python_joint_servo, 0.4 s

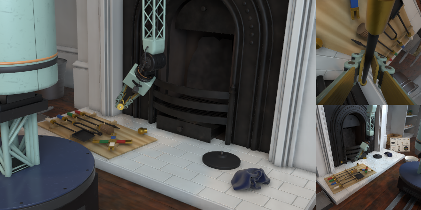R joints -1 94 84 98 41 -120, 776 231 222, 11 65 -76, -43 72 55, 16. Torso joints 9. Base. Camera -619 -953 794, 79 54 -30, 58 -82 3
arm.servo_j([-0.017, 1.643, 1.459, 1.716, 0.709, -2.086])
arm.gripper.move(0.016)
torso.move(0.009)
base.move(0.000, 0.000, 0.000)

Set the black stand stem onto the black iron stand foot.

arm.servo_j([0.079, 1.619, 1.559, 1.720, 0.736, -1.831])
arm.gripper.move(0.000)
